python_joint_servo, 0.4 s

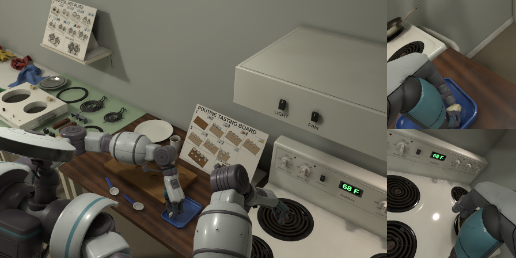R joints 109 122 -55 131 -100 92 -121, 341 -639 327, -1 0 -100, 63 -78 0, 119, tips 21 -14 152, 30 130 154, 6 130 155. L joints 102 12 -87 98 105 -67 -40, 494 -237 29, -9 7 -99, 54 84 0, 3, tips 22 -41 153, 24 -76 155, 9 -54 92. Torso joints 454. Camera -456 -780 1248, 74 34 -58, 41 -91 -1
right.servo_j([1.907, 2.125, -0.962, 2.294, -1.753, 1.604, -2.106])
right.gripper.move(0.119)
right.move_thumb(0.021, -0.014, 0.152)
right.move_index(0.030, 0.130, 0.154)
right.move_middle(0.006, 0.130, 0.155)
left.servo_j([1.785, 0.202, -1.514, 1.717, 1.831, -1.169, -0.693])
left.gripper.move(0.003)
left.move_thumb(0.022, -0.041, 0.153)
left.move_index(0.024, -0.076, 0.155)
left.move_middle(0.009, -0.054, 0.092)
torso.move(0.454)

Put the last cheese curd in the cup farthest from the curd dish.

left.servo_j([1.785, 0.205, -1.515, 1.719, 1.829, -1.163, -0.685])
left.gripper.move(0.000)
left.move_thumb(0.022, -0.044, 0.152)
left.move_index(0.024, -0.073, 0.154)
left.move_middle(0.009, -0.054, 0.088)
